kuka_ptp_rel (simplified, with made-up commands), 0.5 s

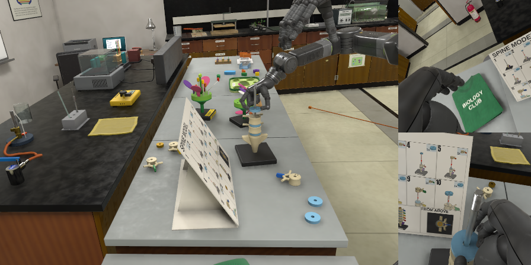R joints 62 89 -72 103 80 -35 54, 469 -443 198, 21 45 -87, 91 -42 0, 23, tips 17 21 107, 17 73 108, 7 45 63, -10 43 56, -22 41 51. L joints 108 6 -58 73 62 -111 57, 500 -5 522, 0 0 -100, -100 0 0, 96, tips 15 12 123, 21 -106 124, 4 -106 125, -13 -107 122, -28 -104 102. Torso joints 387. Base. Camera 857 669 638, -13 -90 -40, -98 18 -7

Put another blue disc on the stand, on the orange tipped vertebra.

R: PTP_REL {A1 -1.76, A2 -0.76, A3 -1.19, A4 -0.79, A5 -1.73, A6 2.77, A7 0.97}
R: GRIP(7.9)
